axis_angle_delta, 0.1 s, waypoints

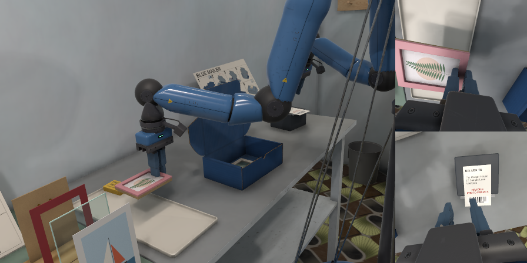R 394 -263 173, 27 0 -96, 0 -100 0, 34. L 402 489 113, 1 1 -100, 6 -100 0, 13. Base. Camera -319 1046 535, 66 -67 -33, -73 -68 -8

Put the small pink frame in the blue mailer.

right position: 0.0 0.0 0.0; rotation: 0.48 -0.88 -0.04 0.6
left position: -4.3 -4.4 0.5; rotation: -0.29 0.39 0.87 1.4; gripper: 0.0
base: 0.0 0.0 0.0
